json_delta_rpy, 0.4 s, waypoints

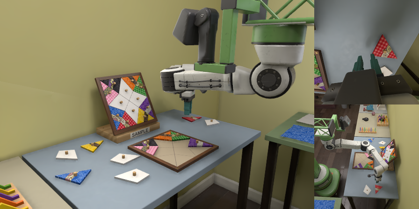R 843 -269 903, 0 0 -100, 35 -94 -1, 24. Base. Camera 70 769 1290, 67 -69 -26, -72 -70 0

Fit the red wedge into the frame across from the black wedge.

{"arm": {"position": {"x": 16.2, "y": -59.6, "z": -14.0}, "rotation": {"roll": -0.1, "pitch": -0.5, "yaw": 9.6}}, "base": {"forward": 0.1, "left": 0.0, "turn_left": 0.0}}
